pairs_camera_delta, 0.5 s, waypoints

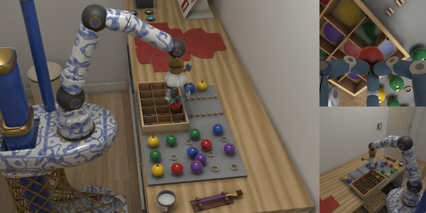R 65 -26 1723, 0 78 62, 38 58 -73, 6, tips 0 -14 132, 9 5 132, -8 5 133. Base. Camera 1191, 0 -78 -63

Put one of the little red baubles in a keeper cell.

position x=-52 y=-4 z=+20 rotation rx=+0.4 ry=+0.3 rz=+0.6 grip=-6 thumb thumb_x=+0 thumb_y=+4 thumb_z=-2 index index_x=-6 index_y=-3 index_z=-4 middle middle_x=+6 middle_y=-4 middle_z=-5 | base forward=+0 left=+0 turn_left=+0.0
